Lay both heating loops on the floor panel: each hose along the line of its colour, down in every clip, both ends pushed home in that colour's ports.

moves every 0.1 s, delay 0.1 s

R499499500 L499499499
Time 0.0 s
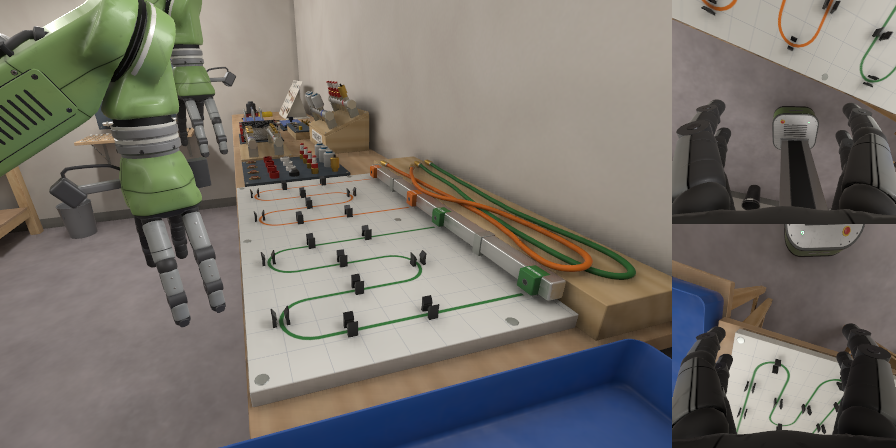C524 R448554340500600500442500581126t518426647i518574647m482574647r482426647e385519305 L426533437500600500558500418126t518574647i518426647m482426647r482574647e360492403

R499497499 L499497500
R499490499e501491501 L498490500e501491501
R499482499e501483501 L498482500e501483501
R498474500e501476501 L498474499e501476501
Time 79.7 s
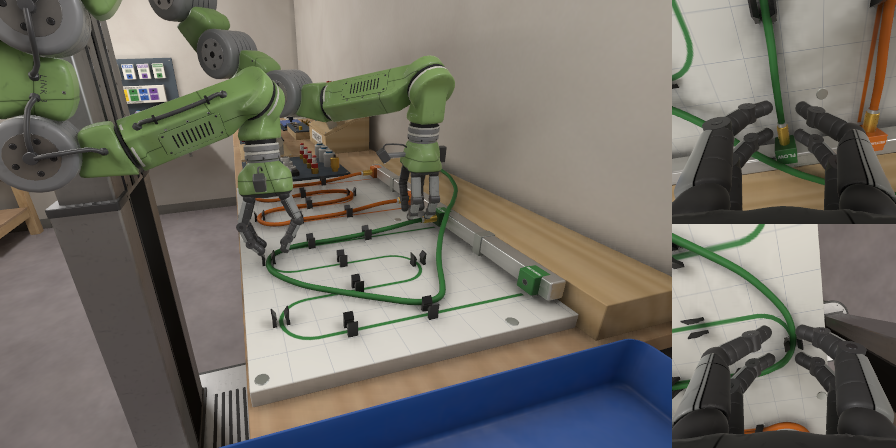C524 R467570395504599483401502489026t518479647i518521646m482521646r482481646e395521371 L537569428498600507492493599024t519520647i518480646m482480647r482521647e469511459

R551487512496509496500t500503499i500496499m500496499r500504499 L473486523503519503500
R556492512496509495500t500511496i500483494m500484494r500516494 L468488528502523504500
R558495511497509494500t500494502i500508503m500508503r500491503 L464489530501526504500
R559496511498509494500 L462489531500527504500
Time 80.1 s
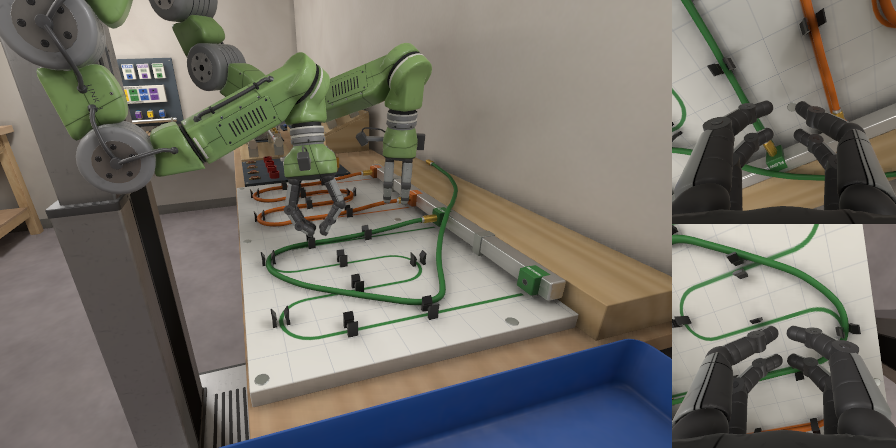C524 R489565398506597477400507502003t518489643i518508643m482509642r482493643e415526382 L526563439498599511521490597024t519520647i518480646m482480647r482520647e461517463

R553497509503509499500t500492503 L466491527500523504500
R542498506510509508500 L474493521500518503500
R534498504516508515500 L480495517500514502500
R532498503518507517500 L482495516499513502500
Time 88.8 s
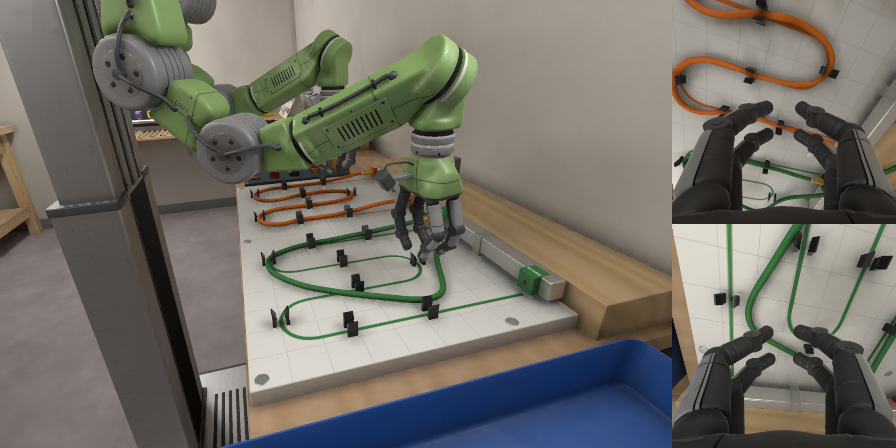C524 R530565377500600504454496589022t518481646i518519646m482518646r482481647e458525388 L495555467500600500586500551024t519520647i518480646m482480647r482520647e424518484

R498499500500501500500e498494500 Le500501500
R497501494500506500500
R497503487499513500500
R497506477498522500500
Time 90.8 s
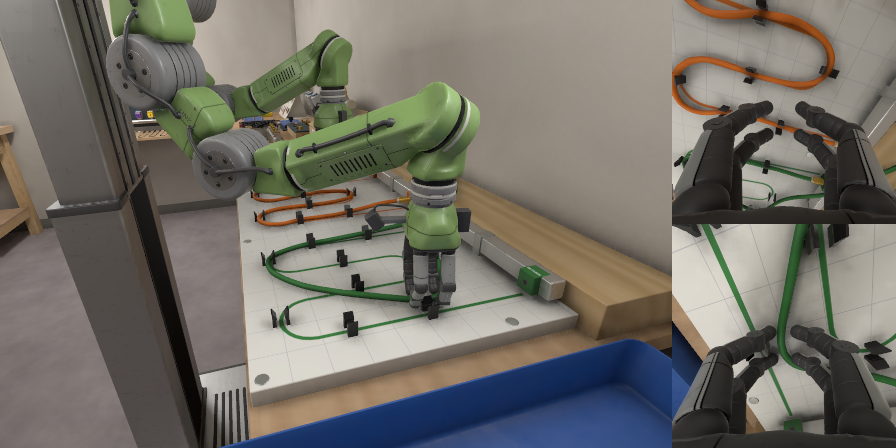C524 R528578363500600500500500600014t518485646i518515647m482516646r482485647e456531386 L495554467500600500586500551024t519520647i518480646m482480647r482520647e424518484

Rt500504500i500495500m500496500r500505500
Rt500504500i500495500m500496500r500505500
Rt500505500i500495500m500495500r500505500
Rt500505500i500494500r500506500
Rt500506499i500493499m500494499r500507499
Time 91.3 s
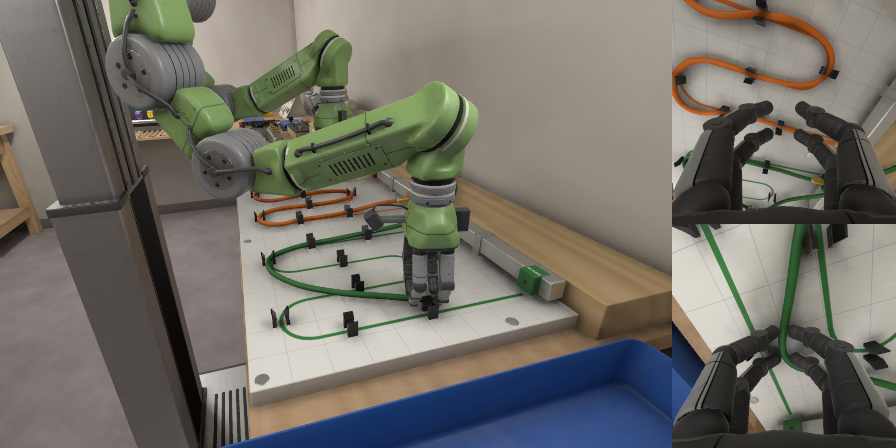C524 R527578363500600500500500600008t518488647i518512647m482514647r482489647e456531386 L495554467500600500586500551024t519520647i518480646m482480647r482520647e424518484

Rt500502499i500492499m500498499r500508499
Rt500507497i500491496m500492497r500509496
R498501500t500514494i500481491m500482492r500518491
R498493500500499500500t500520490i500474485m500474487r500526485
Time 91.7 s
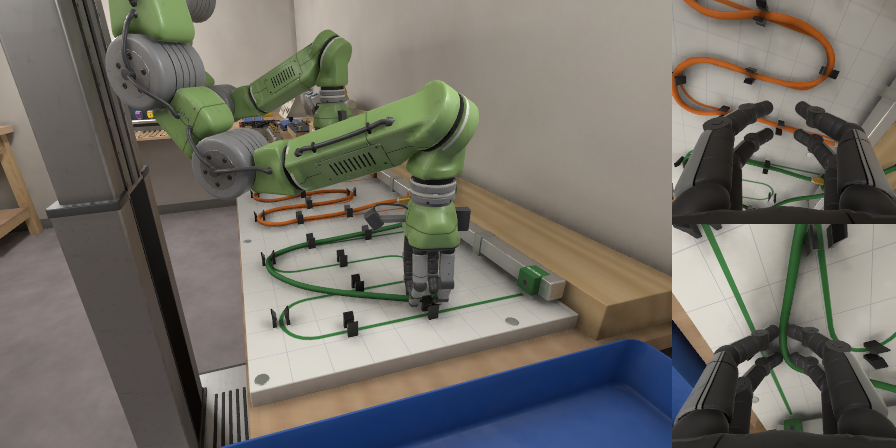C524 R527578363500600500500500600006t518488648i518511648m482514647r482491648e456531386 L495554467500600500586500551024t519520647i518480646m482480647r482520647e424518484

R498481499500498500500t500521490i500472485m500472486r500527485
R497467497500494501500
R494459495500490501500
R493456492500488501500
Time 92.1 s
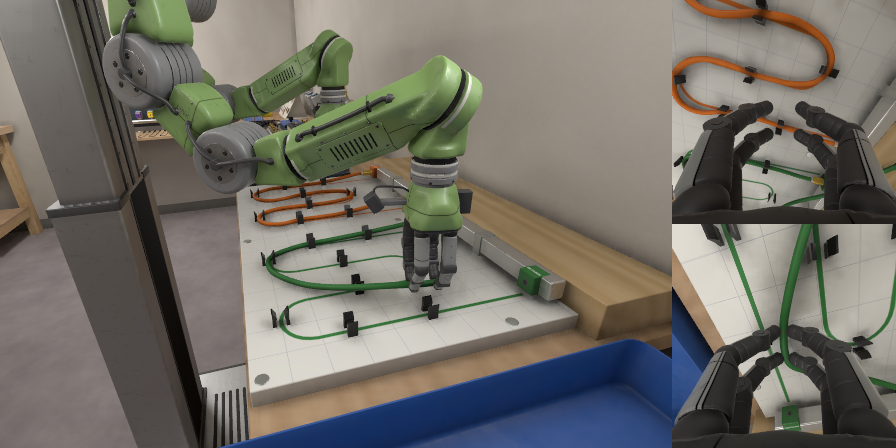C524 R527569362499600500494500600005t518489647i518511648m482513647r482492647e457528386 L495554467500600500586500551024t519520647i518480646m482480647r482520647e424518484

R493459491500489501500
R497469500500500502500
R500480513500514502500
R503488527500531502500
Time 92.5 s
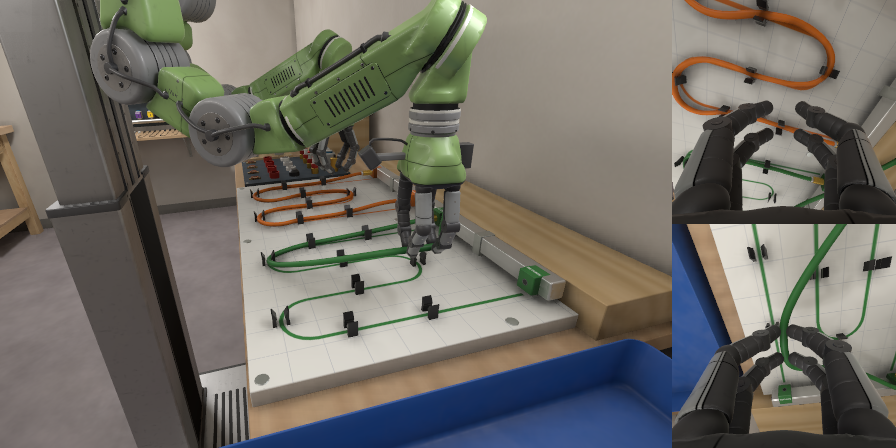C524 R525553362498600501493499600005t518489647i518511648m482513647r482492647e458517385 L495554467500600500586500551024t519520647i518480646m482480647r482520647e424518484

R504490536499543501500
R504493541499548501500
R503495541499548501500
R503498539498546502500
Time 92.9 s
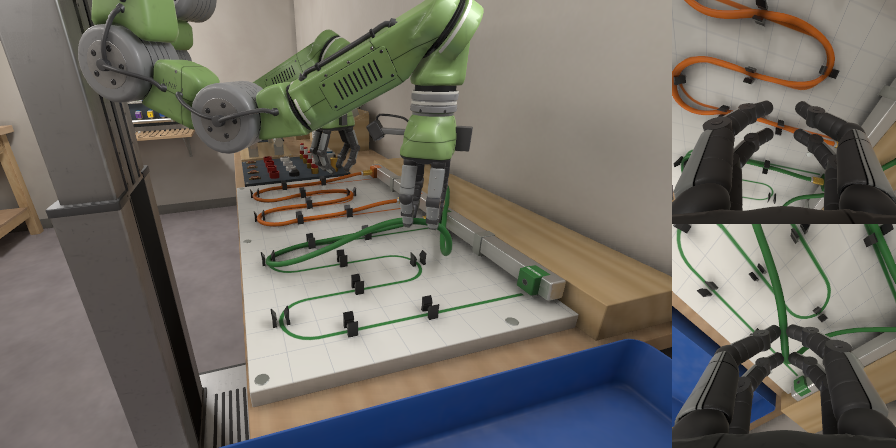C524 R527551375496600501547501589005t518490647i518511648m482513647r482492647e458514388 L495554467500600500586500551024t519520647i518480646m482480647r482520647e424518484

R502500535498543501500
R501502530498536500500
R499503524498531500500
R499507514495527499500
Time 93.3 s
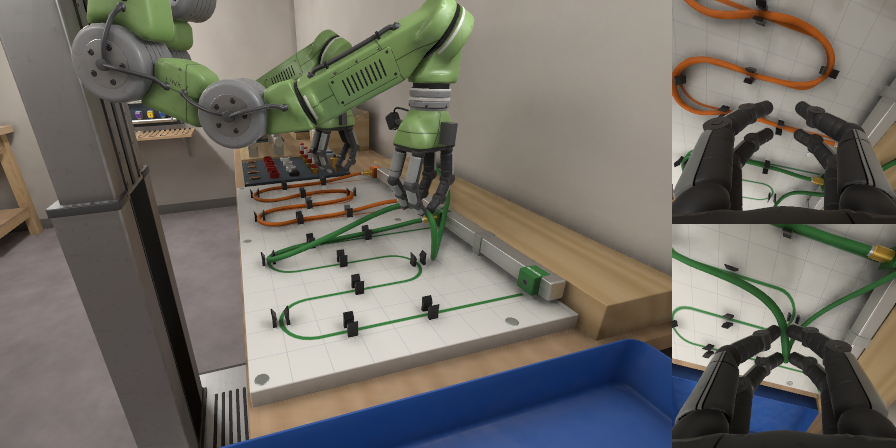C524 R529551390495600499589505545005t518490647i518511648m482513647r482492647e459513392 L495554467500600500586500551024t519520647i518480646m482480647r482520647e424518484

R501513504491524497500
R502521498484521494500
R502527497480518492500
R502528498483514493500
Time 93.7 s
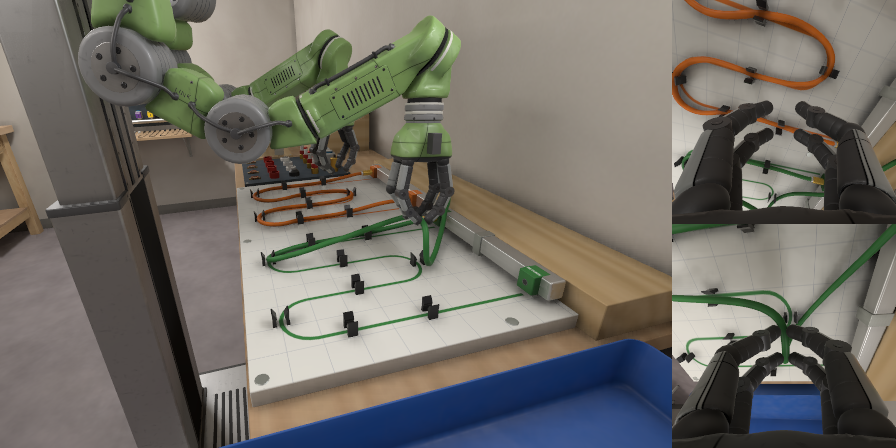C524 R530560390498598479599505514005t518490647i518511648m482513647r482492647e458523394 L495554467500600500586500551024t519520647i518480646m482480647r482520647e424518484

R503524499492508495500
R503519500509502499500
R503516502522498501500
R503514502522496501500
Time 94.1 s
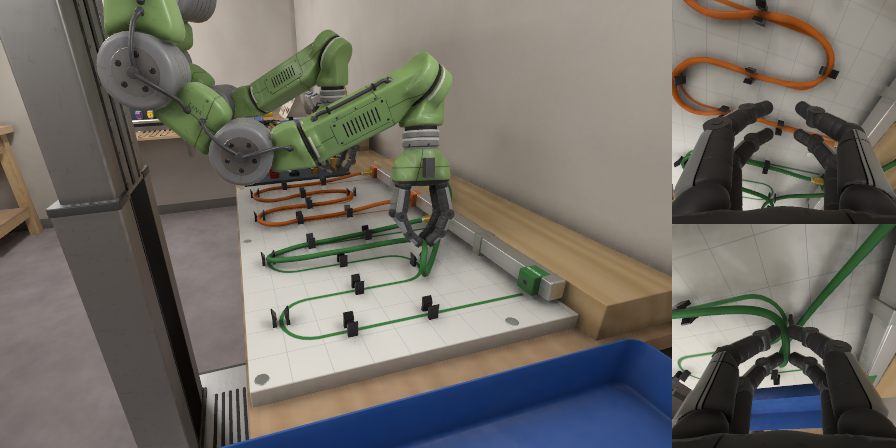C524 R531568390500598481600502508005t518489647i518511648m482513647r482492647e458528395 L495554467500600500586500551024t519520647i518480646m482480647r482520647e424518484

R501514502515493501500
R499515501508490501500
R497516501503488501500r500525486
R496514501501489501500
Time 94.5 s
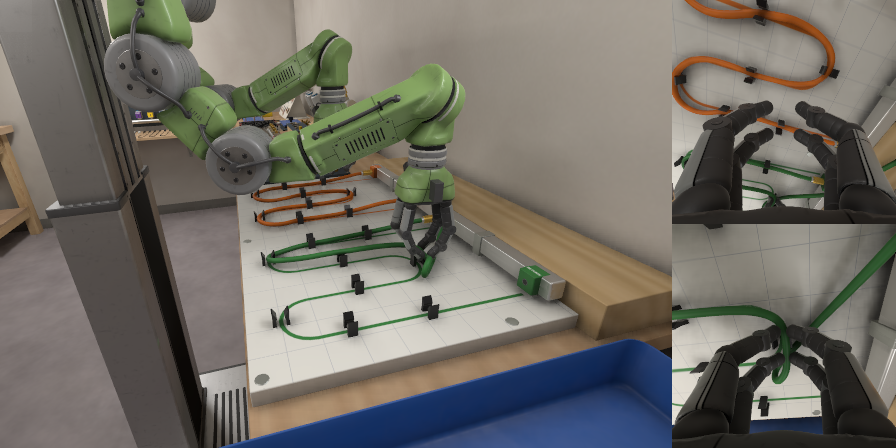C524 R531575391499600500598501522005t518489647i518510648m482513647r482493646e458531392 L495554467500600500586500551024t519520647i518480646m482480647r482520647e424518484

R496512501500491501500m500473486r500524486
Rt500513493i500481489m500481490r500516491
Rt500500497i500497496m500496497r500499498
Rt500491499i500509498m500507499r500487500
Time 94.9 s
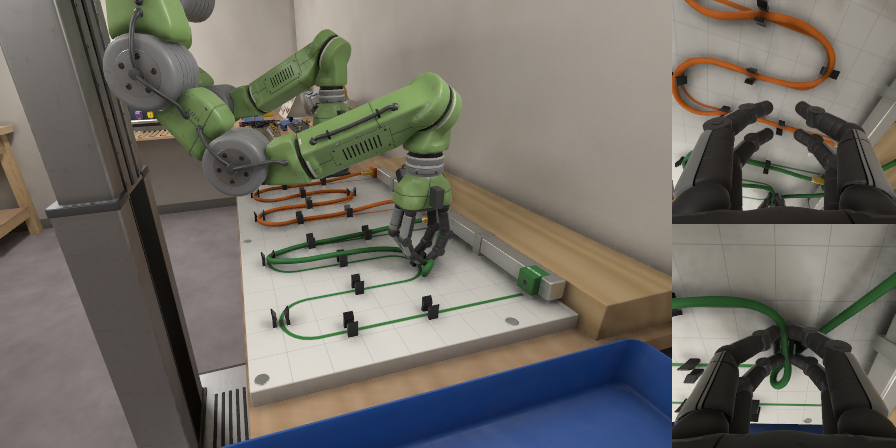C524 R531576391499600500596501530007t518488647i518511647m482513646r482492645e457532392 L494554467500600500586500551024t519520647i518480646m482480647r482520647e424518484

R498505501t500490499i500511499m500508500r500486501
Rt501491500i500512501m500510502r500485502
Ri500506501m500511504r500493501
Ri500501501m500513505r500498501
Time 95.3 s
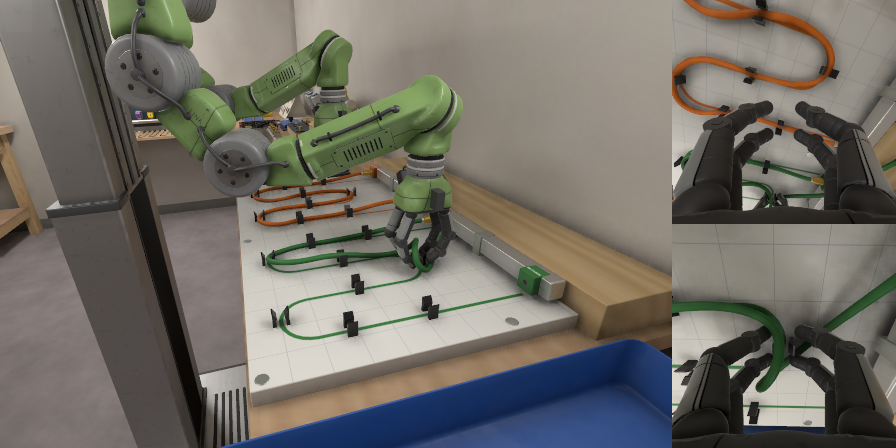C524 R531577391499600500596501529027t519478646i518521646m482514643r482479646e457532392 L495554467500600500586500551024t519520647i518480646m482480647r482520647e424518484

Rt500501500i500497499m500506503r500504499
Rt500509498i500487496m500494500r500514496
R499502501t500512496i500483494m500490497r500517494
R498498500500499501500t500507498i500491497m500495499r500509497
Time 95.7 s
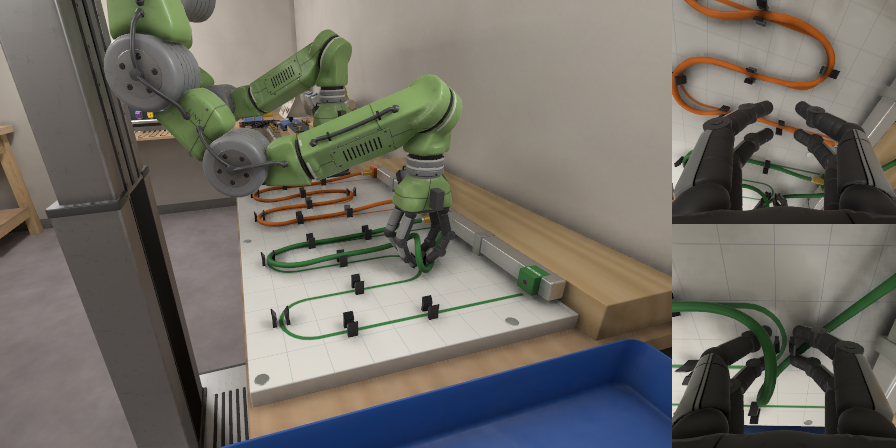C524 R531577391499600500596501530011t519484644i518511643m482512644r482488643e457532392 L495554467500600500586500551024t519520647i518480646m482480647r482520647e424518484

R497494499t500496501i500506502m500505502r500494502
R498488498500498501500t500490503i500516504m500514504r500485504
R498486497500497500500t500490503i500515504r500486504
R498489495500495500500i500509502
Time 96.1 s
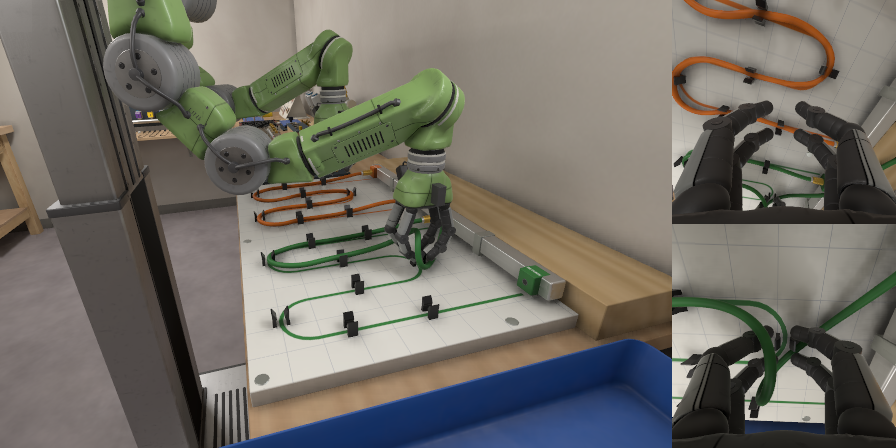C524 R531574390498600500595502532022t519480646i518518645m482518646r482482645e457531392 L495554467500600500586500551024t519520647i518480646m482480647r482520647e424518484

R498493494500493501500
R497496490501490502500
R495497486501486502500m500501500
R494498483502482501500
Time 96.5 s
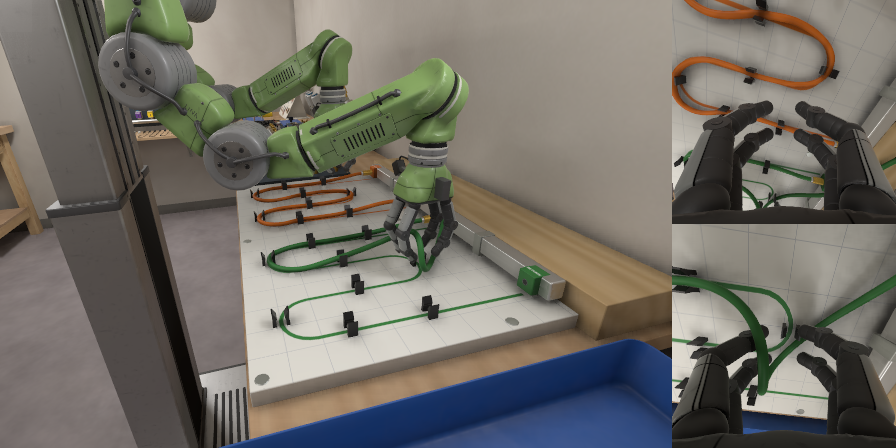C524 R530571387496600501590503543032t519476647i518524647m482523647r482477647e458529391 L495554467500600500586500551024t519520647i518480646m482480647r482520647e424518484

R493498481501480501500
R492498480501479501500
R493498479501478501500
R493499477501477501500
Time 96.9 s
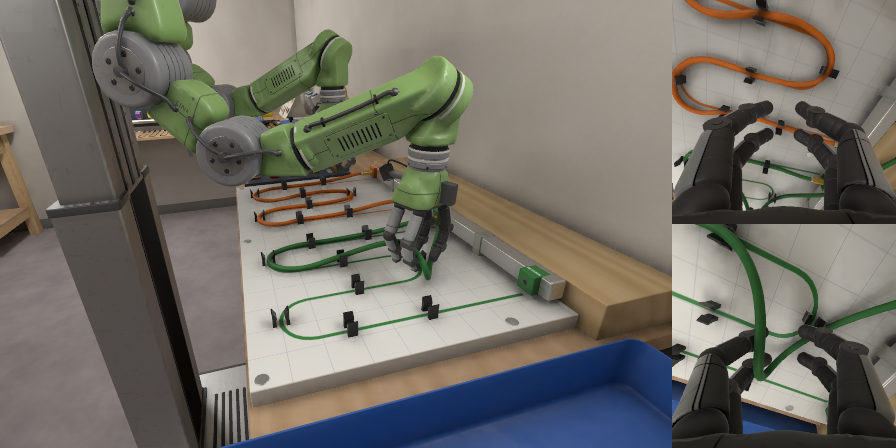C524 R527571379495600502574503567032t519476647i518524647m482524647r482477647e456527389 L495554467500600500586500551024t519520647i518480646m482480647r482520647e424518484

R492499476501476501500
R492499475501476501500
R494498476501476500500
R496498480501479499500
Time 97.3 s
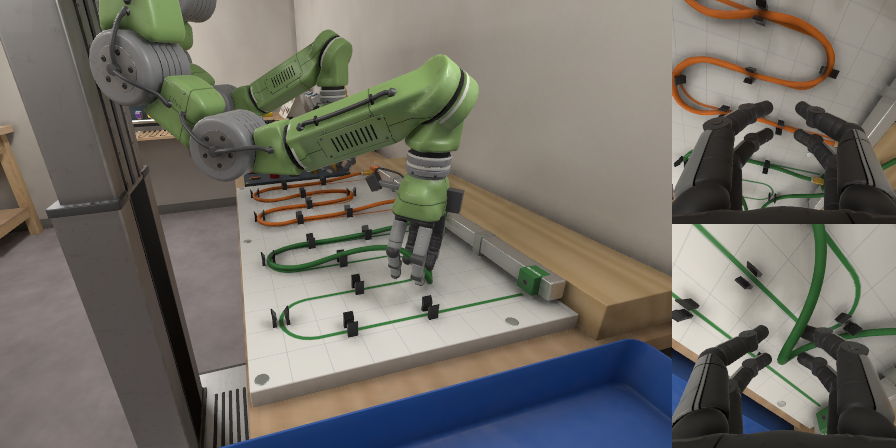C524 R524570367493600502543501590032t519476647i518524647m482524647r482477647e456524387 L495554467500600500586500551024t519520647i518480646m482480647r482520647e424518484

R499497485501482498500
R500495489501486498500
R501494492501489498500
R500496495
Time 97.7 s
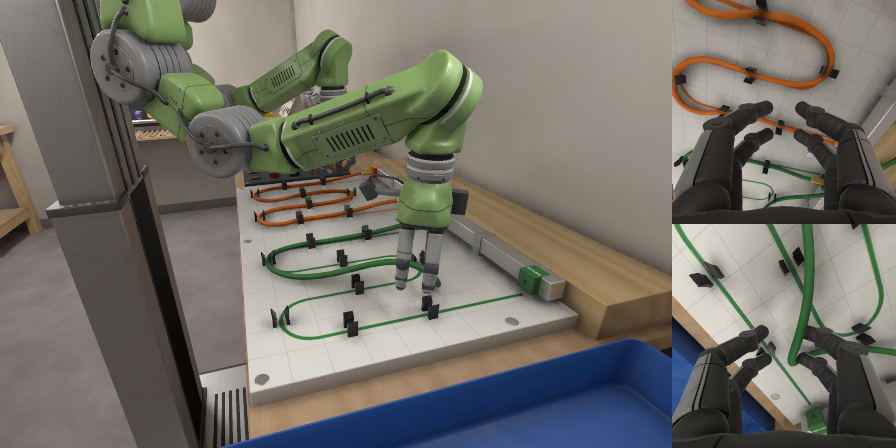C524 R524569362495600503522499597032t519476647i518524647m482524647r482477647e456522386 L495554467500600500586500551024t519520647i518480646m482480647r482520647e424518484

R499498498500498499500
hold
R499499501
hold
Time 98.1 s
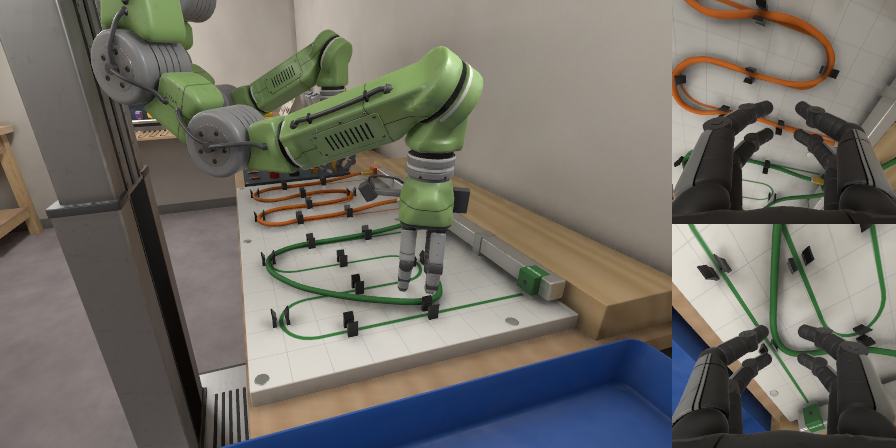C524 R524569362496600503520498598032t519476647i518524647m482524647r482477647e456522386 L495554467500600500586500551024t519520647i518480646m482480647r482520647e424518484

hold
hold
hold
R500500499499492500500t500505500i500495500m500495500r500504500
R502502498499483500500t500506498i500493498m500493498r500507498
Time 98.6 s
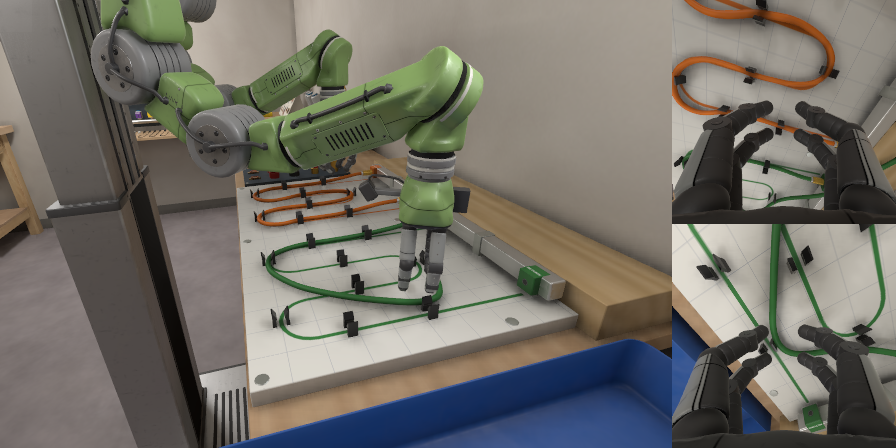C524 R524569362496600502520499598032t519476647i518524647m482524647r482477647e456522386 L495554467500600500586500551024t519520647i518480646m482480647r482520647e424518484

R503505497499474499500t500503500i500498500m500498500r500502500
R504507496499469499500t500503499i500497499m500497499r500503499
R503511497499475499500t500508498i500489497m500489497r500511497
R502514498500486500500t500503501i500497501m500497501r500503501
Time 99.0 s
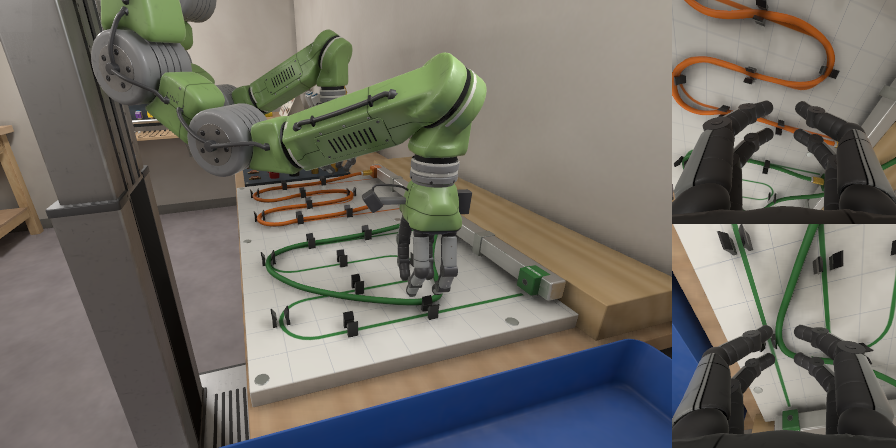C524 R526571360496600499482500598021t519481646i518519646m482519646r482481646e457522386 L495554467500600500586500551024t519520647i518480646m482480647r482520647e424518484

R500514499500494500500t500503501i500498501m500498501r500502501
R499511500t500502501i500499502m500499502r500501502
Rt500505500i500496500m500496500r500504500
R498501501t500505500i500496500m500496500r500505500
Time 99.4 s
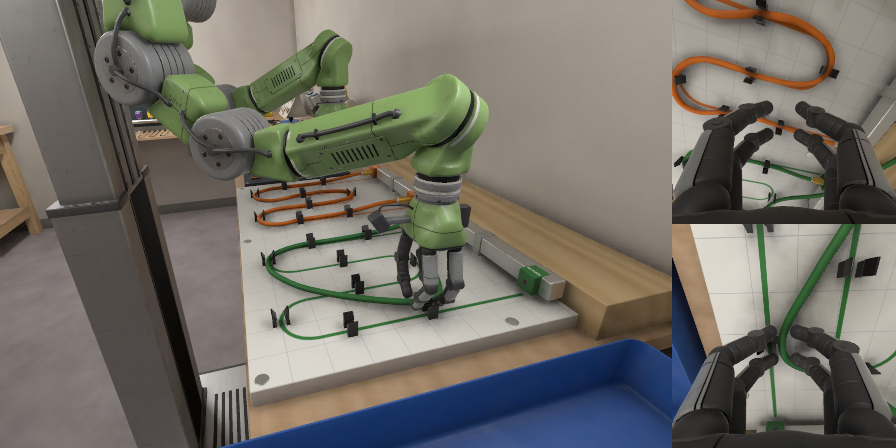C524 R526577359496600499474500596013t519486647i518515646m482515646r482485646e457523385 L495554467500600500586500551024t519520647i518480646m482480647r482520647e424518484

Rt500505500i500495500m500495500r500505500
Rt500505500i500495500m500495500r500506500
R499499500t500506500i500494500m500494500r500507500
Rt500507499i500493499m500493499r500508499
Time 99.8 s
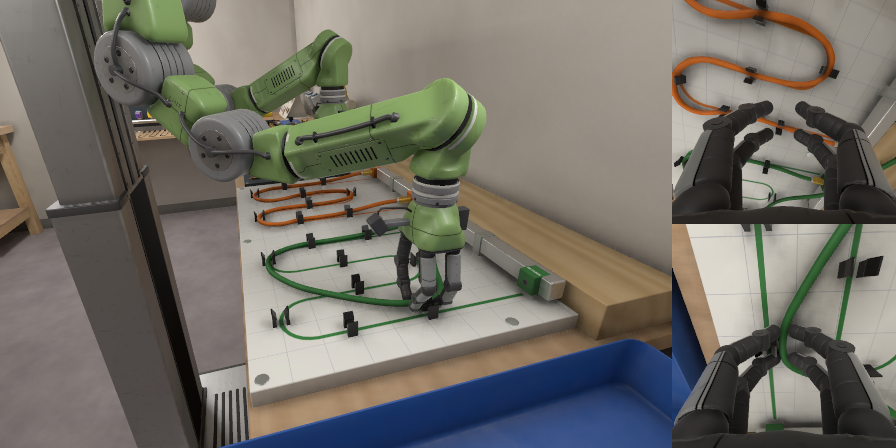C524 R526577360496600499474500597007t519489648i518513648m482512648r482488648e456524386 L495554467500600500586500551024t519520647i518480646m482480647r482520647e424518484

Ri500496498m500492498r500509498
Rt500508497i500491497m500492497r500509496
Rt500514494i500481492m500482492r500519491
R499494501500500501500t500520490i500472486m500473486r500527485
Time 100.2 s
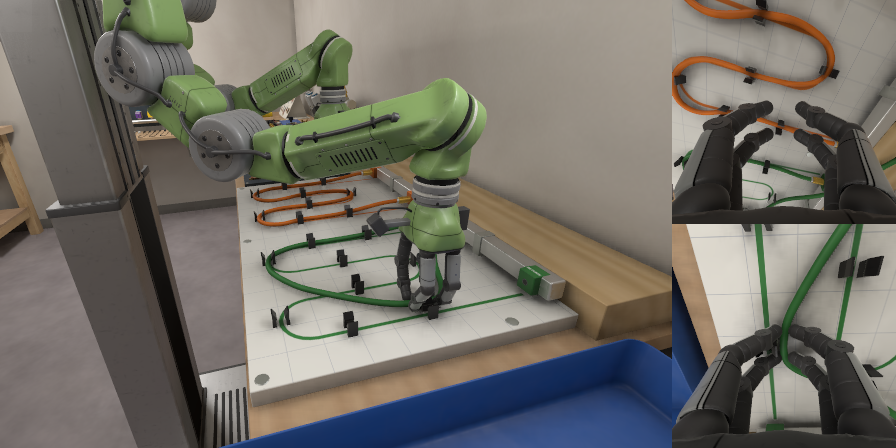C524 R526577360496600499474500597006t519491649i518513648m482512648r482489649e456524386 L495554467500600500586500551024t519520647i518480646m482480647r482520647e424518484

R499485502499500504500t500522488i500469484m500470484r500530483
R501480502497500511500
R503480503494499520500
R505481505492499525500
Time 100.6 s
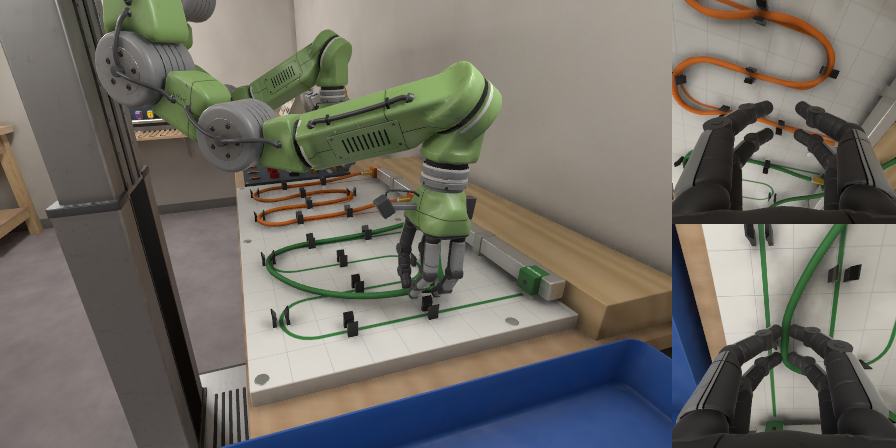C524 R526570360480598495474499596005t519492648i518513648m482511648r482490648e465517384 L494554467500600500586500551024t519520647i518480646m482480647r482520647e424518484

R507484509492499523500
R508489514494500518500
R509494531497501511500e530473509 Le500501500
R510498549499503504500
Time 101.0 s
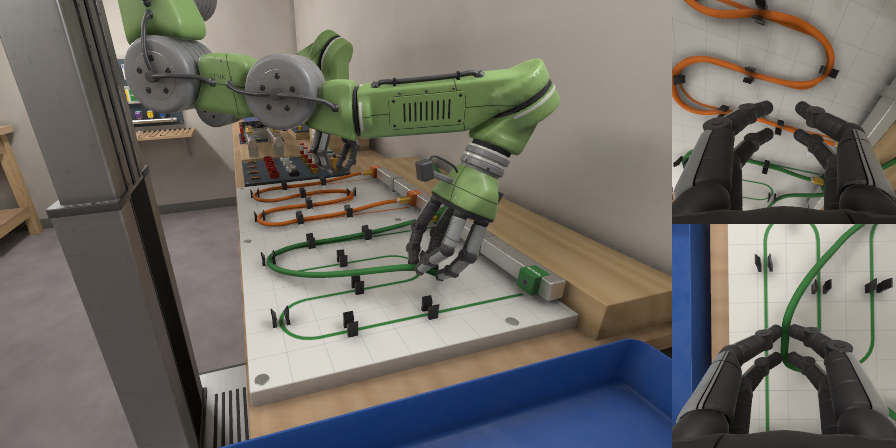C524 R529566364456589488473500596005t519492648i518513648m482511648r482490648e479505384 L495555467500600500586500551024t519520647i518480646m482480647r482520647e424518484

R511500565500505501500
R511502573500506500500e517499525
R511501568500507500500e516497524
R508502555501509499500e513499518
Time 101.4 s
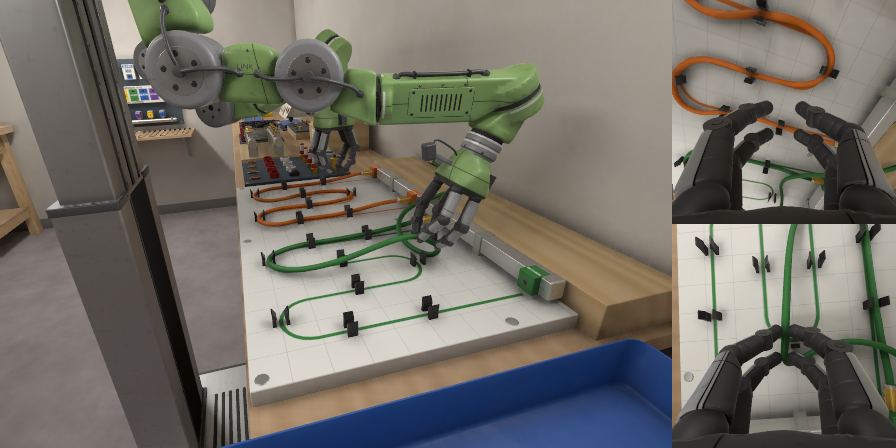C524 R535566391454588490480501598005t519492648i518512648m482511648r482490648e487501393 L495554467500600500586500551024t519520647i518480646m482480647r482520647e424518484

R503503532502512496500e499505507
R496504510502516491500e482513496
R489505494501521484500e460523488
R484507487500526478500e443530486 Le501499500
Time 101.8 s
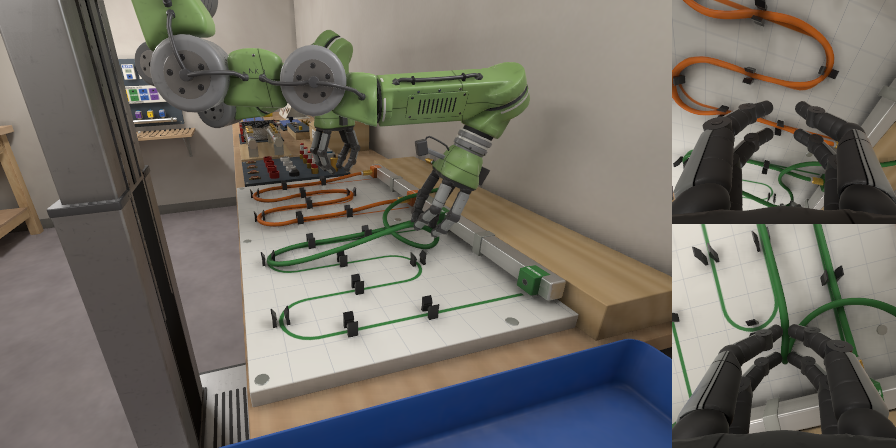C524 R537567402460592499499501600005t519492648i518512648m482511648r482490648e486503397 L495555467500600500586500551024t519520647i518480646m482480647r482520647e424518484

R484506486498530478500
R488505488496533481500
R493504488494538487500e465519496
R497504487494544491500
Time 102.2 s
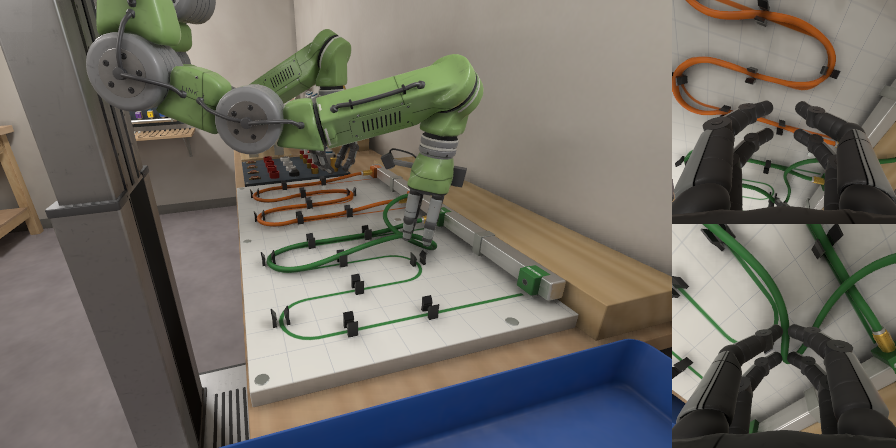C524 R532570397490599505542500591005t519492648i518512648m482511648r482490648e464515393 L494554467500600500586500551024t519520647i518480646m482480647r482520647e424518484

R500502486495547494500
R500502487496545496500
R499503490497534498500
R497505494498522499500
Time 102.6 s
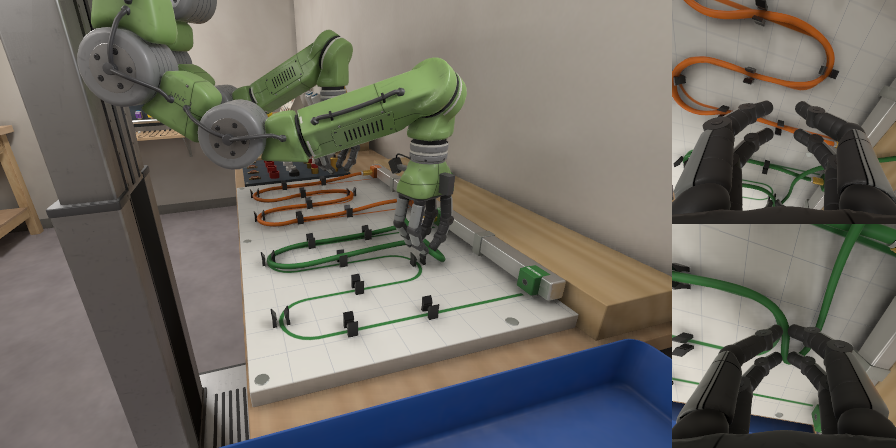C524 R532572391500600501590500544005t519492648i518512648m482511648r482490648e456522392 L495555467500600500586500551024t519520647i518480646m482480647r482520647e424518484

R497508498499513500500
R497512499500508501500
R498513500500505501500
R498510500i500470484m500471484
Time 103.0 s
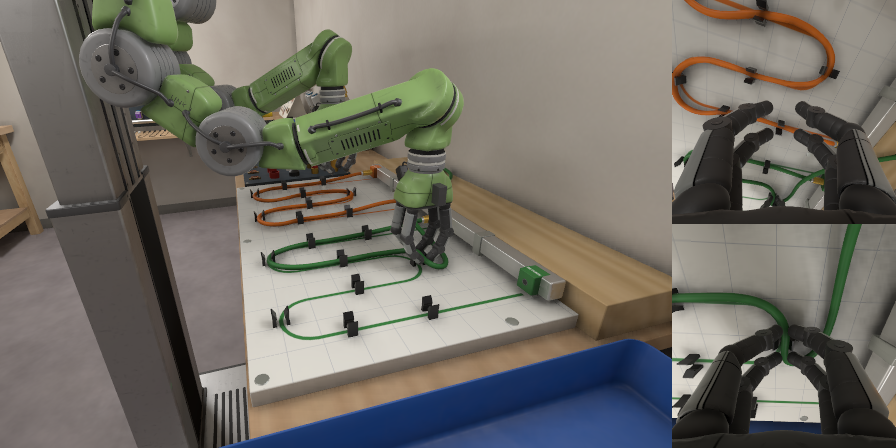C524 R531575391499600500595501531005t519491648i518512648m482511648r482490648e456524392 L494554467500600500586500551024t519520647i518480646m482480647r482520647e424518484

R498509500t500516492i500476488m500477488r500523488
R500504500500500500500t500502496i500492495m500493495r500507495
Rt500490498i500506498m500507498r500492498
Rt500488499i500510499m500510499r500489499
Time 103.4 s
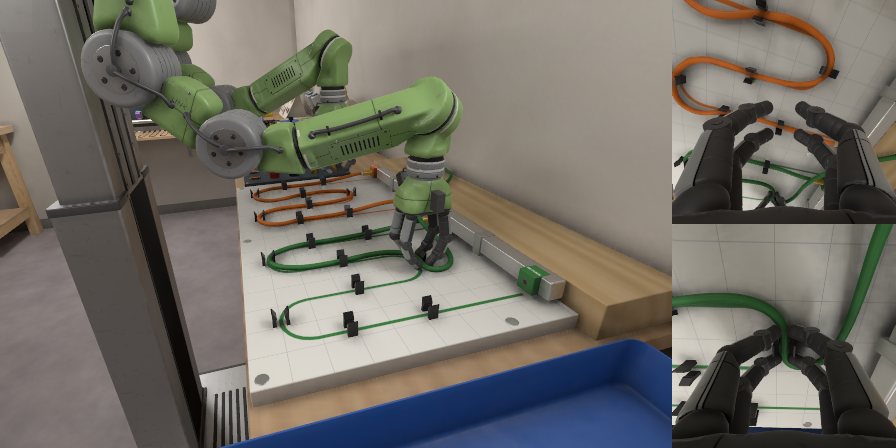C524 R531577391499600500595501530008t518488646i518512647m482512646r482489647e455524392 L495555467500600500586500551024t519520647i518480646m482480647r482520647e424518484

Rt500488500i500512500m500511500r500488499
Ri500507500m500509500r500493500
Rt500499500i500502500m500506500r500498500
Rm500501500
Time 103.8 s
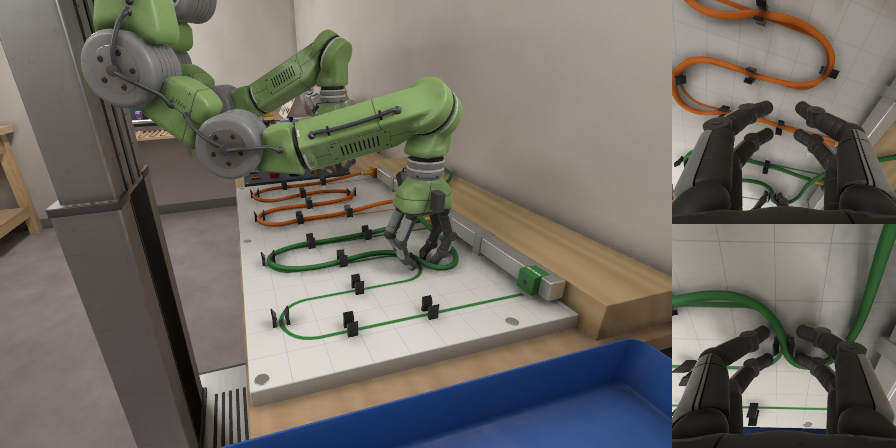C524 R531577391499600500595501530029t518477646i518522646m482523646r482478646e455524392 L495554467500600500586500551024t519520647i518480646m482480647r482520647e424518484

Rt500502500m500498500
R499499501500496500500
R499498501500490500500m500498500
R498494502500483500500
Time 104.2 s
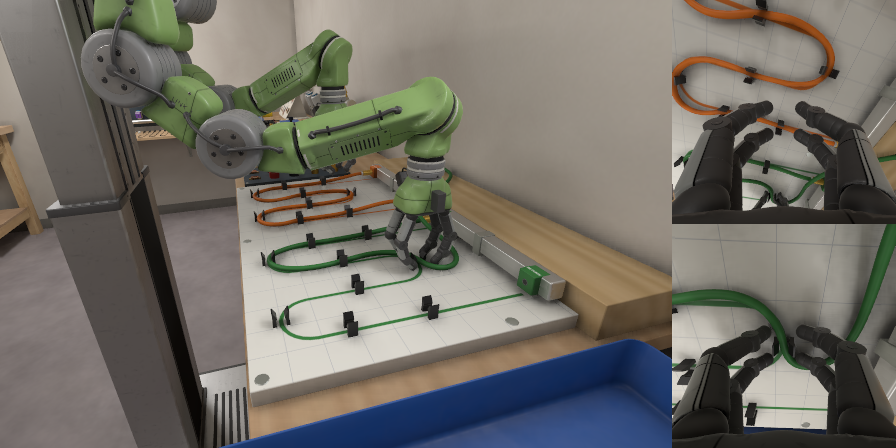C524 R531577391499600500593501536027t518479646i518521646m482522646r482479647e455524392 L495554467500600500586500551024t519520647i518480646m482480647r482520647e424518484

R498488504500480500500
R499479509500479500500
R502471515500478500500t500501500i500499500m500499500r500501500
R505470527500472500500t500502499i500497499m500497499r500503499
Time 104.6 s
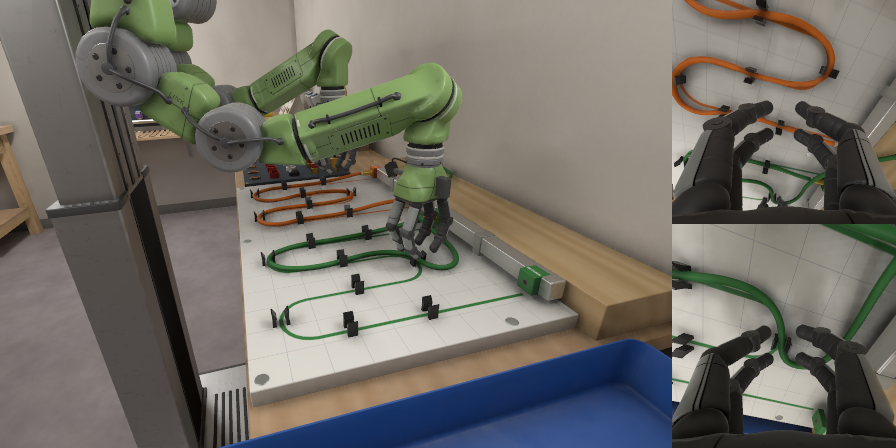C524 R531571393499600500581501559027t518479646i518521646m482521646r482479647e455522392 L495554467500600500586500551024t519520647i518480646m482480647r482520647e424518484

R507474539500463500500t500507498i500490497m500490497r500510497
R509482548500456500500t500499500i500499500m500500501r500501500
R509489552500452500500t500505499i500493498m500493498r500508498e515485515
R510493553501450499500t500498502i500503502m500503502r500496502e516486517
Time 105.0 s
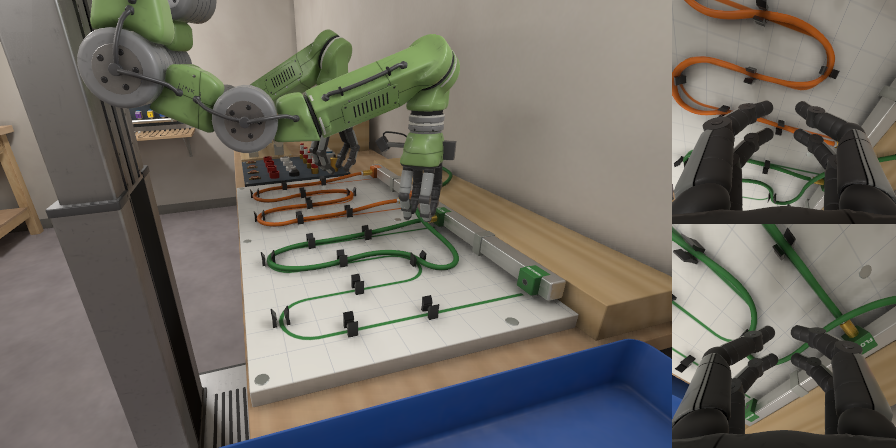C524 R535562410499600499538502593019t518482645i518516645m482517646r482484645e460516396 L495554467500600500586500551024t519520647i518480646m482480647r482520647e424518484

R510494553501450499500t500499501e517486518 Le500500500
R510495553501450500500
R509495553501450500500
R509495551501451500500i500501500
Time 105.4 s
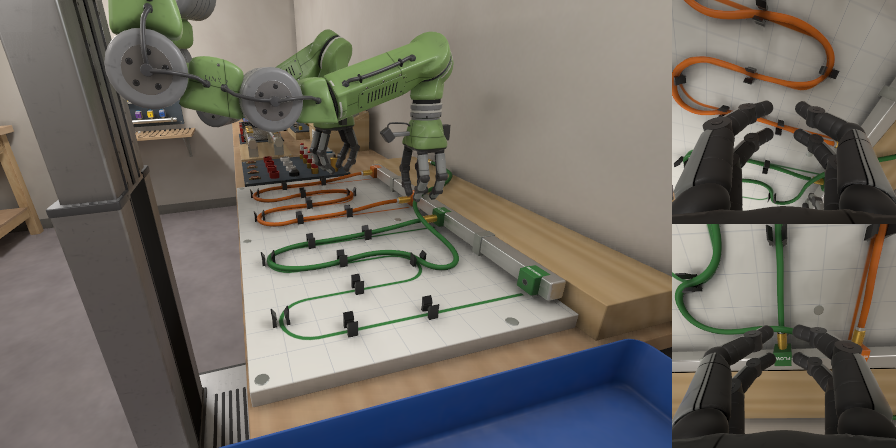C524 R540560432500600499467501594021t518481647i518518647m482518647r482481647e468509403 L495554467500600500586500551024t519520647i518480646m482480647r482520647e424518484

R509495548502454500500
R507496538502464500500
R505497526501476499500
R502498512501488499500
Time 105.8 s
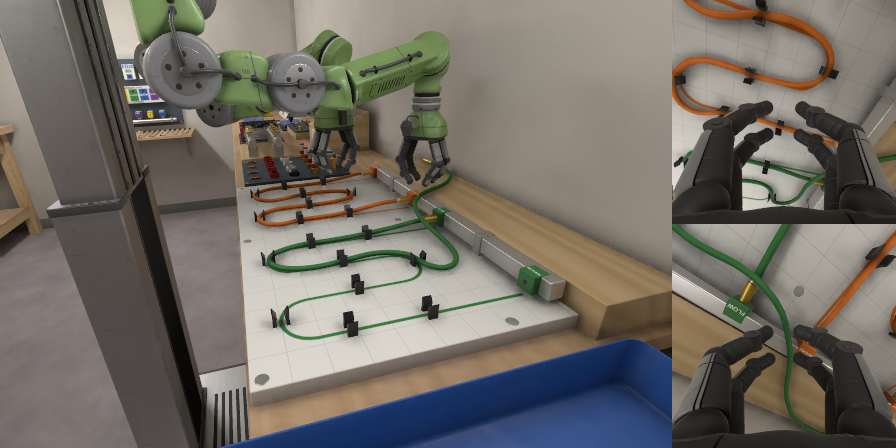C524 R545558451500600499418500557022t518481647i518519647m482518647r482481647e477503414 L495555467500600500586500551024t519520647i518480646m482480647r482520647e424518484

hold
hold
hold
R500500500500500500500
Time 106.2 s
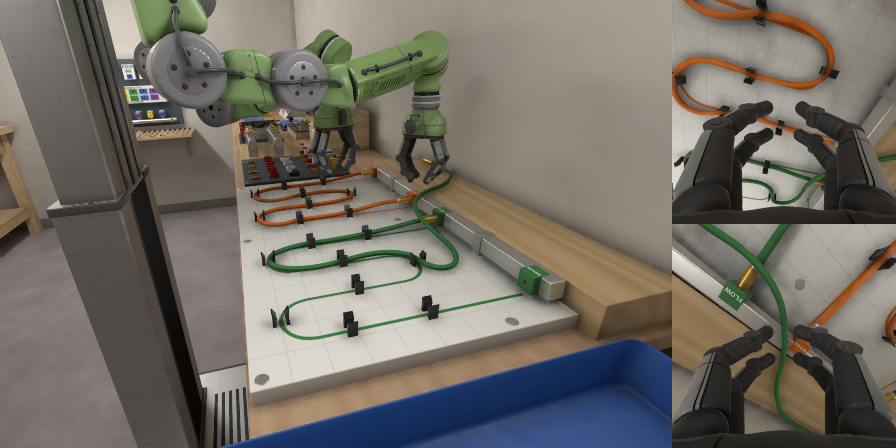C524 R545558452500600500416500554022t518481647i518519647m482518647r482481647e477503414 L495554467500600500586500551024t519520647i518480646m482480647r482520647e424518484

R499500500
R499502500
R499507500500499500500
R499513500
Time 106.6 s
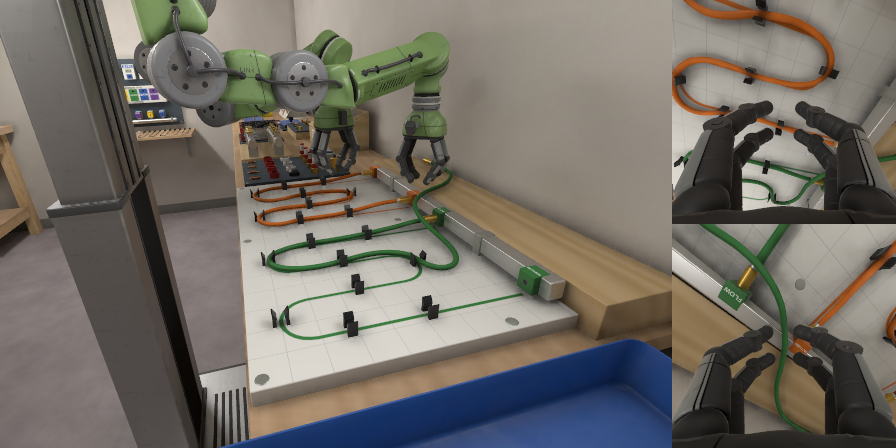C524 R545559452500600500416500554022t518481647i518519647m482518647r482481647e478503414 L495554467500600500586500551024t519520647i518480646m482480647r482520647e424518484

R498519500500499500500
R499520500500499499500t500504500i500495500m500495500r500505500
R499515500t500505500
R499508500t500505500i500495500m500494500r500506500
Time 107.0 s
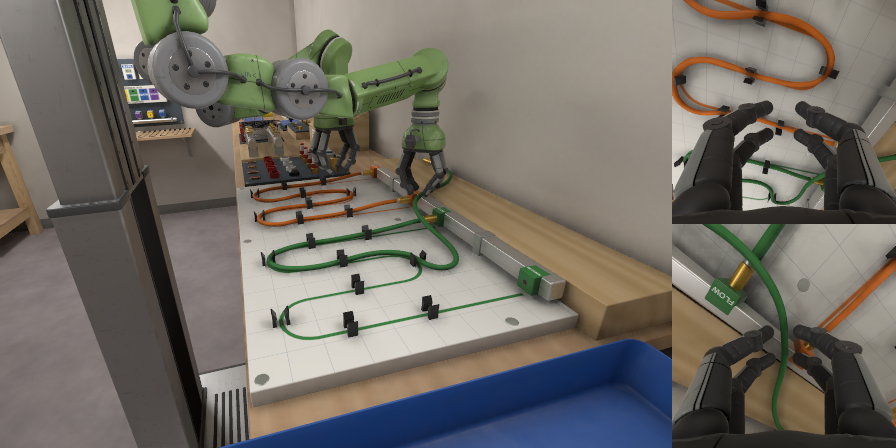C524 R545567452500600500415500553016t518484647i518516647m482515647r482484647e477507414 L495554467500600500586500551024t519520647i518480646m482480647r482520647e424518484

R499503499t500505500i500495500m500494500r500506500
Rt500505500i500495500m500494500r500506500
Rt500505500i500495500m500494500r500506500
Rt500505500i500494500m500493499r500507499
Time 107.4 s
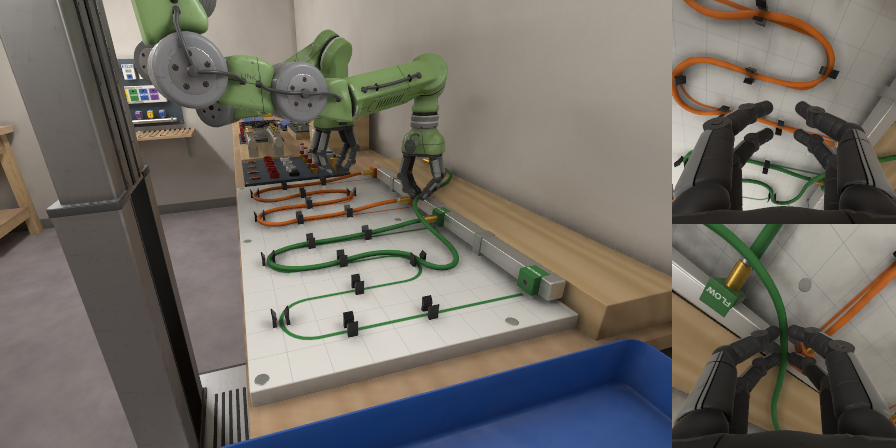C524 R545568452500600500415500553007t518489647i518512647m482511648r482488648e477508414 L495554467500600500586500551024t519520647i518480646m482480647r482520647e424518484

Rt500506500m500492499r500508499
Rt500507499i500492499m500496498r500504498
Rt500506498i500492497m500492497r500508497
Rt500513494i500482492m500481492r500519492
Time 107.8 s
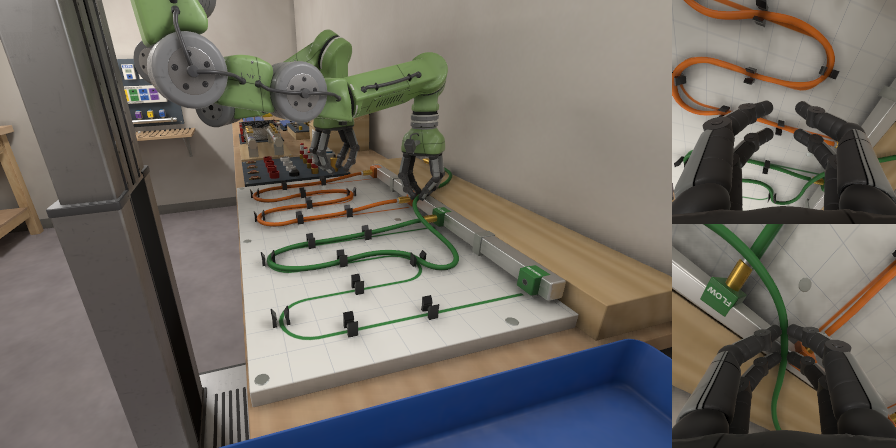C524 R545568452500600500415500553005t518490649i518511649m482511648r482489648e477508414 L495554467500600500586500551024t519520647i518480646m482480647r482520647e424518484

Ri500481491m500481492r500519492
R499501500t500507495i500489494m500489494r500512494
R499502500t500499497i500499497m500499497r500501497
Rt500495498i500504498m500504498r500496498
R499502500t500495499i500505499m500505499r500496499
